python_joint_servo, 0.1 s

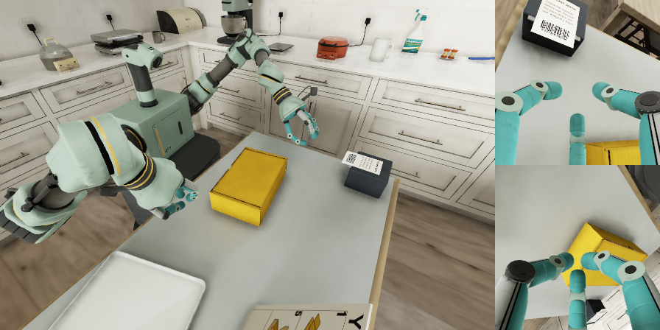R joints 118 56 -77 75 -118 152 64, 450 -334 177, -1 47 -89, -2 88 47, 10, tips 0 -13 147, 11 6 146, -11 7 146. L joints 139 27 -128 100 -106 42 22, 638 90 144, 75 -28 -60, 34 -63 70, 38, tips 0 27 147, 23 -14 147, -23 -14 147. Torso joints 75. Base. Camera 726 -570 555, -34 69 -64, 90 44 -1
right.servo_j([2.058, 0.974, -1.340, 1.311, -2.059, 2.657, 1.112])
right.gripper.move(0.010)
right.move_thumb(0.000, -0.013, 0.147)
right.move_index(0.011, 0.006, 0.146)
right.move_middle(-0.011, 0.007, 0.146)
left.servo_j([2.427, 0.473, -2.234, 1.754, -1.852, 0.741, 0.386])
left.gripper.move(0.038)
left.move_thumb(0.000, 0.027, 0.147)
left.move_index(0.023, -0.014, 0.147)
left.move_middle(-0.023, -0.014, 0.147)
torso.move(0.075)
base.move(0.000, 0.000, 0.000)

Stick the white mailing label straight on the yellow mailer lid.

right.servo_j([2.056, 0.975, -1.339, 1.312, -2.059, 2.656, 1.113])
right.move_thumb(0.000, -0.013, 0.146)
right.move_index(0.012, 0.006, 0.146)
right.move_middle(-0.012, 0.007, 0.147)
left.servo_j([2.380, 0.440, -2.242, 1.727, -2.051, 0.795, 0.346])
left.gripper.move(0.037)
left.move_index(0.023, -0.013, 0.147)
